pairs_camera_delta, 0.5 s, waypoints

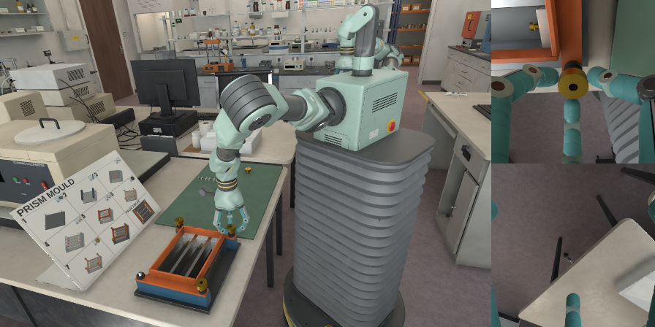R 460 -352 1366, 6 89 44, -99 0 14, 142, tips 0 -82 147, 71 41 147, -71 41 147. L -45 203 938, 6 90 44, -17 -42 89, 33, tips 0 24 145, 20 -13 145, -22 -14 146. Base. Camera 692, -6 -89 -44

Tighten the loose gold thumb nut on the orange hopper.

R: position x=+0 y=+0 z=+0 | L: position x=+0 y=-1 z=+0 rotation rx=-4.4 ry=-66.9 rz=-33.4 grip=+8 thumb thumb_x=+0 thumb_y=+4 thumb_z=+1 index index_x=+4 index_y=-1 index_z=+1 middle middle_x=-3 middle_y=+0 middle_z=+1 | base forward=+0 left=+0 turn_left=+0.0
